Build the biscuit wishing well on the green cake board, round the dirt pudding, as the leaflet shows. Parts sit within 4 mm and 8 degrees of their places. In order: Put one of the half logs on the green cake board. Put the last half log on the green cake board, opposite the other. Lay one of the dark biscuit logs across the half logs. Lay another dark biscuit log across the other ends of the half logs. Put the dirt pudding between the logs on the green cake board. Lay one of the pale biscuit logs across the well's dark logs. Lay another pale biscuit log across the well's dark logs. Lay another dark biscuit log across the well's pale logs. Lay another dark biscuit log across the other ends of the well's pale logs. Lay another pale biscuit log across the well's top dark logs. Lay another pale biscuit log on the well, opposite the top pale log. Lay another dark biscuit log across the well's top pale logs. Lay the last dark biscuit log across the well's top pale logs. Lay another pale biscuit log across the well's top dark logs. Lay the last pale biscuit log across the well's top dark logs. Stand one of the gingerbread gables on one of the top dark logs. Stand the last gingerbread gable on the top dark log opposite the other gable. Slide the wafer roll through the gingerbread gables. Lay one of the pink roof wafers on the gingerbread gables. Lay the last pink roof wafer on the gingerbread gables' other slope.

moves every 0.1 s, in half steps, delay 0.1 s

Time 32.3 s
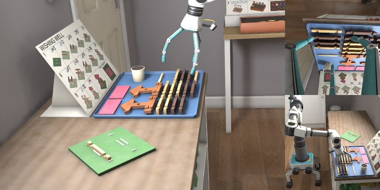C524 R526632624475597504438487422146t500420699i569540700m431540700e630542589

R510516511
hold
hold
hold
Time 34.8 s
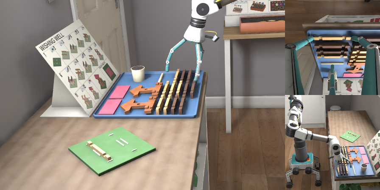C524 R528644628475597504436487424146t500420699i569540700m431540700e628544590

Rt500512500i490494500m510494500
Rt500502501i496497501m502499501
Rt500504502i491491503m505497502
Rt500507502i489489503m507496502
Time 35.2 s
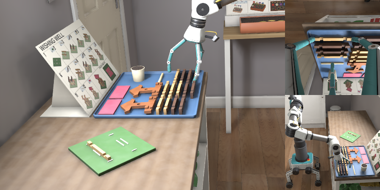C524 R528644628475597504436487424136t500425699i566541699m439535700e628544590

Rt500509501
Rt500511501m505497500
Ri491489501
Ri491488501
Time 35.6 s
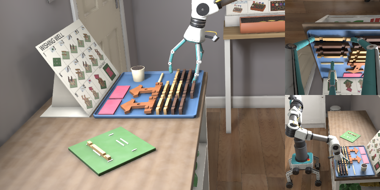C524 R528644628475597504436487424129t500425700i564541700m446531701e628544590

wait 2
R500484496
R498468492502498501500i491487501
R487448471502496501500
R476436448500490500500
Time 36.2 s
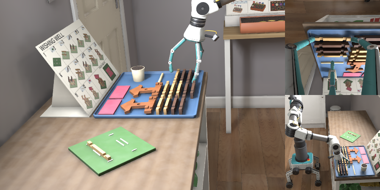C524 R528642628475597505437487424128t500425700i564541700m447530701e628544590

R459444418500486500500
R447458395500482500500
R439478378500478500500
R435486373500476500500
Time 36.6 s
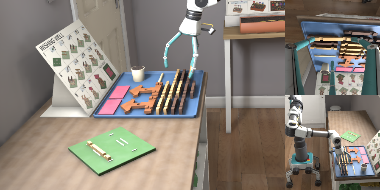C524 R522634617474597503442487420128t500425700i565540699m447530701e628543590

R434492370500476500500
R436494371500478500500i491486502
R437496370500478500500e442546502
R437496370500476500500e434544500
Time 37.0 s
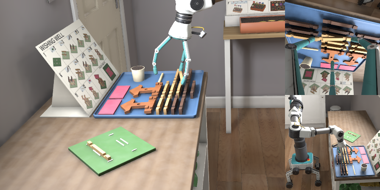C524 R511632596474597500453488413128t500425700i565540699m447530701e621549591

R435496369499476502500
R434496370499476502500
R436496371500478500500
R437496370500476500500
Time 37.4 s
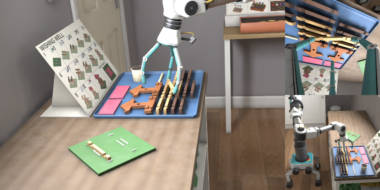C524 R500632575474597497465487407129t500425700i566539700m447530701e610557590

R435496369500476500500
R438496368500476500500
R438496368500478500500
R438496368500478500500
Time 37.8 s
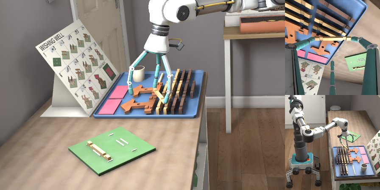C524 R490632554475597493478488403129t500425700i566539700m447530701e595566587

R438496368499476502500e398534456
R438496368499476502500
R438496368499476502500
R438496368500478500500
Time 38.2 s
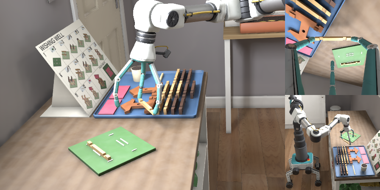C524 R479632532476597490491487401129t500425700i566539700m447530701e578572580

R438500368500478500500
R438502371502478501500
R446514385501480503500
R455522402501482503500
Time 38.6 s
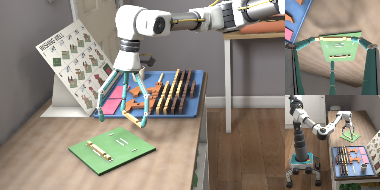C524 R469632511478597487503487401129t500425700i566539700m447530701e561577569

R470528435499488502500
R484526462
R495518485
hold
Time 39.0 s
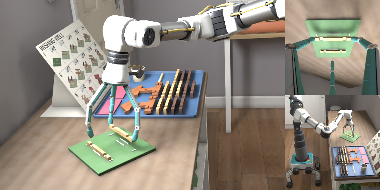C524 R462637498479597485511487401129t500425700i566539700m447530701e552580561

hold
hold
R502498497
hold
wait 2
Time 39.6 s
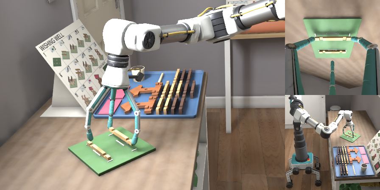C524 R462638497479596485512487402129t500425700i566539700m447530701e552581560

R503498499
hold
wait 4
R501502498502500497500
R500504500504502493500
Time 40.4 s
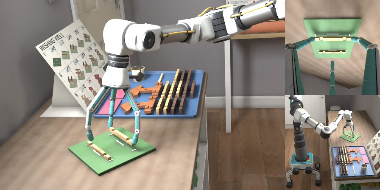C524 R462638498479596485512487402129t500425700i566539700m447530701e552581560

R498508499
R501510498
R501512498
R502510497
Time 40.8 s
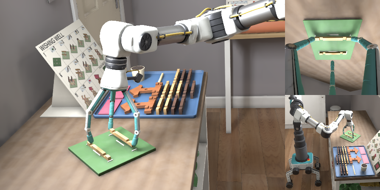C524 R462640498481597487510488401129t500425700i566539700m447530701e551581559

hold
hold
hold
R503498499
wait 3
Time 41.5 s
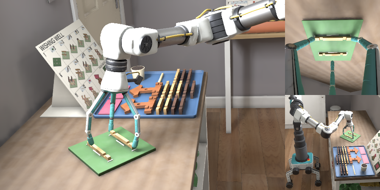C524 R462641498481597487510488401129t500425700i566539700m447530701e551581559

hold
hold
Rt500509501i489487502
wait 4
R502500497
hold
R502504497
R501506498
hold
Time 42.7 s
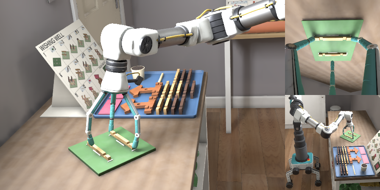C524 R462642498481597487510488401129t500425700i566539700m447530701e551582559

hold
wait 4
R502496497
R502494497
R502492497
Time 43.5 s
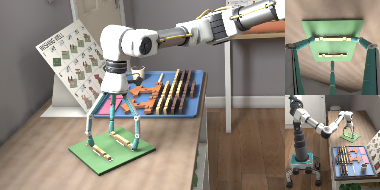C524 R462642498482597486510488401129t500425700i566539700m447530701e551582559

R501492498
R501492498501500503500
hold
hold
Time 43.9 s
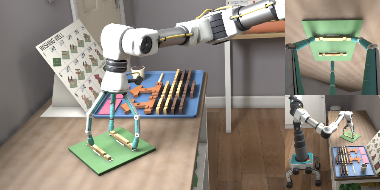C524 R462641498481597487510488401129t500425700i566539700m447530701e551582559

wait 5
R501496498501500498500
hold
R501498498
R501500498
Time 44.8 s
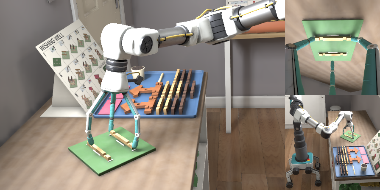C524 R462641498481597487510489401129t500425700i566539700m447530701e551581559

R501504498
R501504498
R502504497
hold
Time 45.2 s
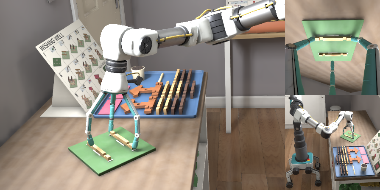C524 R462642498481597487510489401129t500425700i566539700m447530701e551582559

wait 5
R501498498
R501500498
hold
R501500498t500507500i491491501
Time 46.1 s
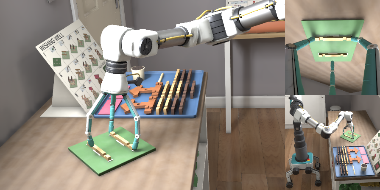C524 R462643498481597487510489401129t500425700i566539700m447530701e551582558

Rt500502500i497497501
Rt500499500i501500500
Ri502500500m499501500
Rt500499500i502500500m498501500
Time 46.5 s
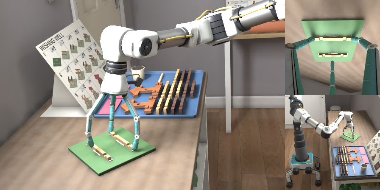C524 R462643498481597487510489401130t500424699i567540700m447530701e551582558

Rt500498500i502501500m497502500
Rt500494500i505502500m492504500
Rt500492500i506503500m485509499
Rt500496500i504501500m486508499
Ri500499500m491505499
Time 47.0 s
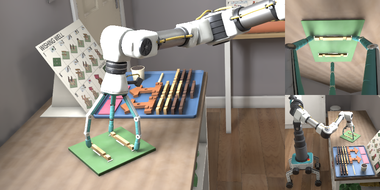C524 R462643498481597487510489401147t500417699i573543699m437536701e551582558

Ri498498500
hold
Rm499501499
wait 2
R504486500
R507472507500502500500
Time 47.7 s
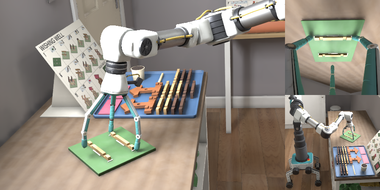C524 R462643498481597487510489401154t500416699i572542699m428542699e551582558

R522458530500508500500
R538454556500514500500t500503500i498499500m502499500e542474549
R554460587500522500500t500505501i495497501m506496501e568472570
R567468605499526502500t500502500i498499500m502499500
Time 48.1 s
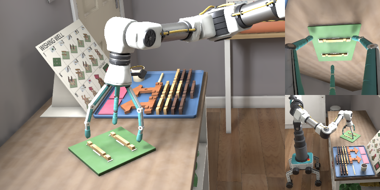C524 R465637504481597488505489401150t500418699i571541700m429541699e554580562

R574480616500528500500
R578486618500530500500m498501500
R580490619500530500500
R578490621500530500500
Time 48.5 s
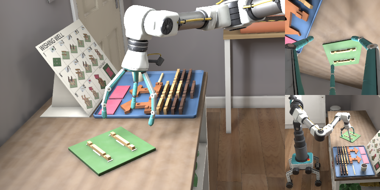C524 R477634523478597491490488401148t500419699i569540700m430540699e569576575

R578490621500528500500
R578488621502530501500
R578488621502530501500
R578490621500530500500
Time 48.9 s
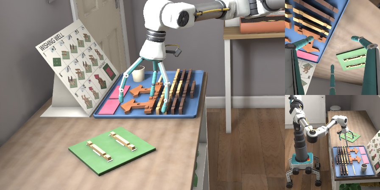C524 R490633544476597495473488404148t500419699i569540700m430540700e588570584

R578490621500528500500
R580490619500528500500
R581488617502530501500
R581488617501530503500
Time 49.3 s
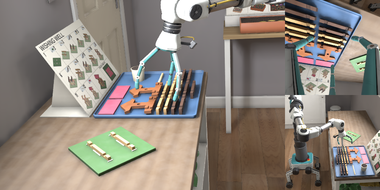C524 R502631564475597499458488410148t500419699i569540700m430540700e607560590

R581492617499530502500
R577496615500528500500
R570508604500526500500
R560520586500522500500
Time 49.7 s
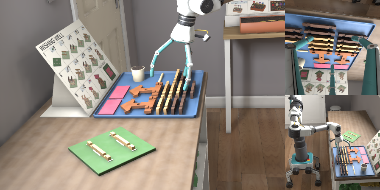C524 R515631584474597503443487419148t500419699i569540700m430540700e623548591

R541526556
R523524531500508500500
R510516511
hold
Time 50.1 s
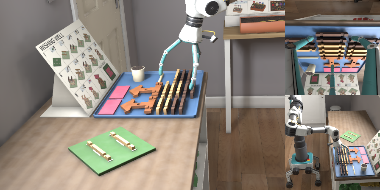C524 R522635593475597504437487424148t500419699i569540700m430540700e629542590

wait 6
R499496497
hold
hold
hold
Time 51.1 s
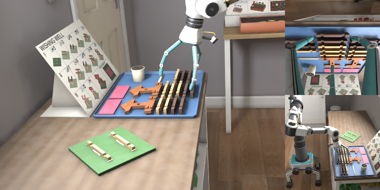C524 R522636594475597505437487424148t500419699i569540700m430540700e629542590

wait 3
R502506497502500501500
R503514495
R504526493
R503530495
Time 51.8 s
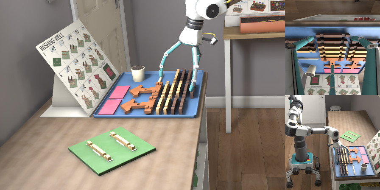C524 R522637594474597505437487424148t500419699i569540700m430540700e629542590

R502528497
R502520497
hold
hold
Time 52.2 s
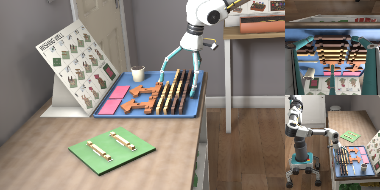C524 R522642594475597505437487424148t500419699i569540700m430540700e628543590

hold
Rt500503500i498499500m502499500
Rt500509500i493496500m507496500
Rt500513500i490494500m510494500
Rt500501500i499499500m503498500
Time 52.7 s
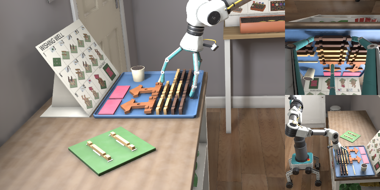C524 R522642593474597505437487424139t500424699i567540699m435537700e628543590

Rt500503501i494493502m502499501
Rt500508502i488488503m507496502
Ri488490502
Rt500512501i488490501m507496500
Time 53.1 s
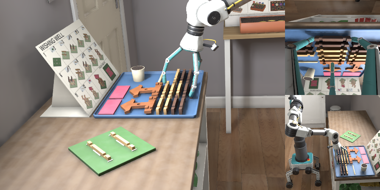C524 R522642593474597505437487424133t500425699i565540700m442533701e628543590

Rt500511501i490488501
hold
hold
R500486496
R498472492500502500500
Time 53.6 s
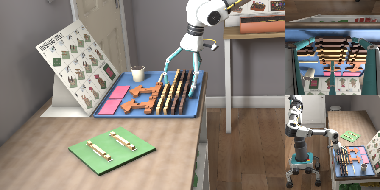C524 R522642594474597505437487424128t500426700i564541699m447530701e628543590

R487452476500506500500i491486502
R473442456500510500500
R454448425500516500500
R439460404500520500500
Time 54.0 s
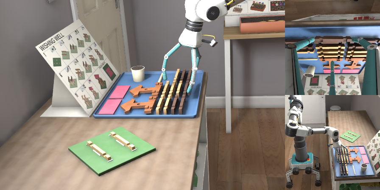C524 R520636591475597506435487425128t500426700i565541700m447530701e628544590

R432476388500524500500
R428486383500526500500e404572500
R428490381500526500500e390576491
R428492381502526501500e381572483
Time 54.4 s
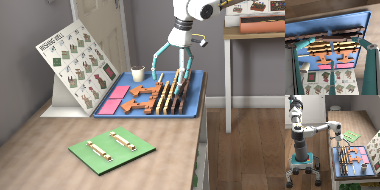C524 R510632575476597509426487434128t500426700i565541700m447531701e616554591

R428494381502526501500
R429494379502526501500
R429494379500526500500
R429494379500526500500
